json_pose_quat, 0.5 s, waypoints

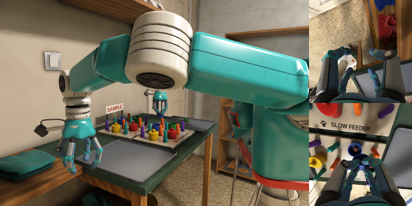R 484 -416 114, 0 0 -100, -83 -56 0, 9, tips 0 -8 123, 12 0 123, 0 14 123, -10 0 123. L 576 245 111, 0 0 -100, 99 13 0, 60, tips 0 37 123, 37 0 123, 0 -37 123, -37 0 123. Base. Camera 274 709 363, 21 -96 -16, -98 -21 1
{"right": {"position": [0.484, -0.416, 0.114], "rotation": [0.002, -0.884, 0.468, 0.002], "gripper": 0.009, "thumb": [0.000, -0.008, 0.123], "index": [0.012, 0.000, 0.123], "middle": [0.000, 0.014, 0.123], "ring": [-0.010, 0.000, 0.123]}, "left": {"position": [0.576, 0.245, 0.111], "rotation": [0.000, 0.659, 0.752, 0.003], "gripper": 0.060, "thumb": [0.000, 0.037, 0.123], "index": [0.037, 0.000, 0.123], "middle": [0.000, -0.037, 0.123], "ring": [-0.037, 0.000, 0.123]}, "base": [0.000, 0.000, 0.000]}

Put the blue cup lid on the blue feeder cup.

{"right": {"position": [0.500, -0.400, 0.086], "rotation": [0.001, -0.888, 0.461, 0.000], "gripper": 0.000, "thumb": [0.000, 0.009, 0.112], "index": [-0.011, 0.002, 0.108], "middle": [0.001, -0.011, 0.107], "ring": [0.009, 0.002, 0.111]}, "left": {"position": [0.575, 0.244, 0.112]}}
